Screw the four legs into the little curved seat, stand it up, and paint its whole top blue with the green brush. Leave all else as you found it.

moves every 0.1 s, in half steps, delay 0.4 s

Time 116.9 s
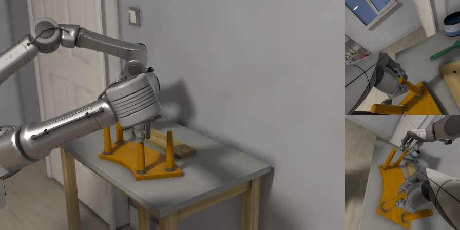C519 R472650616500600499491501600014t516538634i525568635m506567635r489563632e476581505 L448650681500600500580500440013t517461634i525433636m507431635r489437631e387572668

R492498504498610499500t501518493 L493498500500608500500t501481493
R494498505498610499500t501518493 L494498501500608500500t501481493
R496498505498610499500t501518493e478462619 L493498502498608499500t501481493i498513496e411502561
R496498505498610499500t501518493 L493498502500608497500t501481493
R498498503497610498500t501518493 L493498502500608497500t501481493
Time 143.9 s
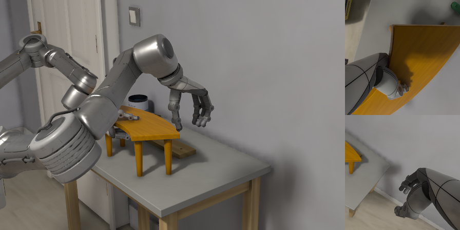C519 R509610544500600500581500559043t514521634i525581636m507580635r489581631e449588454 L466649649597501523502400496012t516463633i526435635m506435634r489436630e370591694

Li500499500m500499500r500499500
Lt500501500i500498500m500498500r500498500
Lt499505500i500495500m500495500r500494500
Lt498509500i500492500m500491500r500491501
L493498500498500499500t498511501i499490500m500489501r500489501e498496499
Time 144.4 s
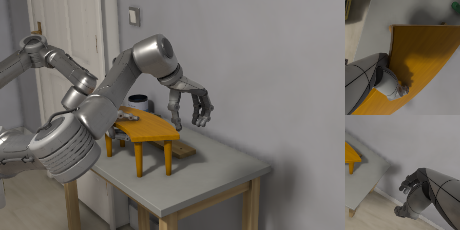C519 R509610544500600500581500559043t514521634i525581636m507580635r489581631e449588454 L466649649597501523502400496017t516466633i526433636m506433635r489434630e370592694

L487498498497500498500t499509501i499492500m500490501r500490501
L474496495495500496500t499505500m500495500r500494500
L459498491495500496500i500498500
L444498488
L434498485e480494510
L429498484e480488507
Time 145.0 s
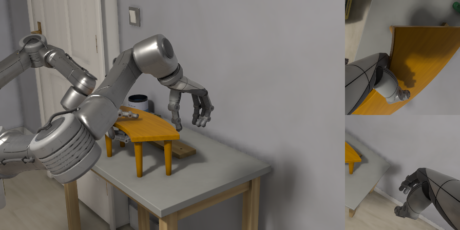C519 R509610544500600500581500559043t514521634i525581636m507580635r489581631e449588454 L464649649597500523501400498042t514479634i525421636m506420636r489420631e369592695

L428496483e481488505
L432488484e481486505
L440476487e478478503
L453470489e479476501
L468470493e480478500
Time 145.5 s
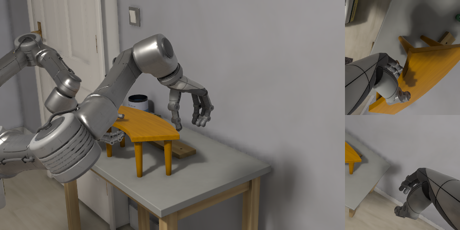C519 R509610544500600500581500559043t514521634i525581636m507580635r489581631e449588454 L451649646597499523500400500044t514479634i525420636m506419635r489419631e364590697

L482478497e487484500
hold
hold
hold
hold
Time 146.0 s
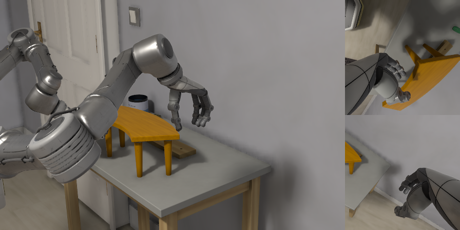C519 R509610544500600500581500559043t514521634i525581636m507580635r489581631e449588454 L438644642597500523500400500044t514480634i525420636m506419635r489419631e359585697

hold
R495500496500506500500t500498500i500502499m500503500r500502500 L492482504t500502500i500497500m500498500r500498500
R492506491500512500500t499495500i500505499m500506500r500505500 L486462509t499505500i500495500m500495500r500495500
R486512485498520499500i500504500 L475436516t499504500
R484516478498526499500 L470420523500502500500e412456506
R484518475500532500500 L468420526503506502500
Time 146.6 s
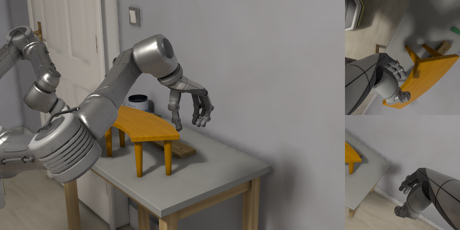C519 R509610544500600500581500559043t514521634i525581636m507580635r489581631e449588454 L437643642597500523500400500044t514480634i525420636m506419635r489419631e358584697

R483520472500534500500 L471434525508510506500
R484522475500532500500 L477458523513514510500
R485520476500530500500 L483476520518520513500
R487516480500524500500 L484490518521524516500
R490510487500518500500 L482494517524526515500
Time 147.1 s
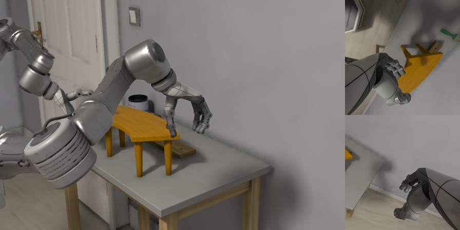C519 R507614540501600500590500543053t513516634i525585636m507586635r489586631e447590451 L432628646598500522501400499053t513484634i525415636m506414635r489414631e341576699

L482494517524526515500
R497500498 L485494516522526517500
L485494516522526517500
L485496516522526517500
L484494515522526517500e471500498
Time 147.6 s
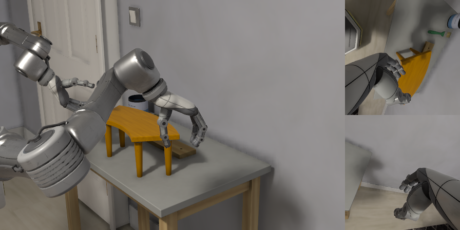C519 R504619534501600501598499520053t513516634i525585636m507586635r489586631e445592449 L427622651599510505511402482053t513484634i525415636m506414635r489414631e325575700

L485494516522526517500
L486494515524526515500
L486496515524526515500
L486494515522526517500
L486492515522526517500
